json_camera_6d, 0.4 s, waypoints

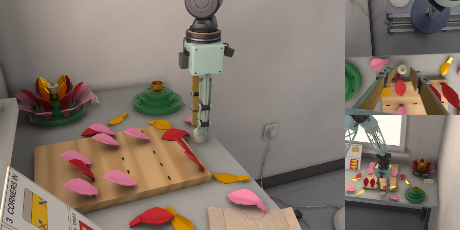R 79 20 923, 1 89 46, 16 45 -88, 55. Base. Camera 506, 0 -89 -46
{"arm": {"position": [0.079, 0.020, 0.923], "rotation": [0.987, -0.079, 0.141, 0.161, 0.453, -0.877], "gripper": 0.055}, "base": [0.000, 0.000, 0.000]}

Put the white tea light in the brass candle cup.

{"arm": {"position": [0.080, 0.038, 0.933], "rotation": [0.987, -0.073, 0.144, 0.161, 0.454, -0.876], "gripper": 0.055}, "base": [0.000, 0.000, 0.000]}
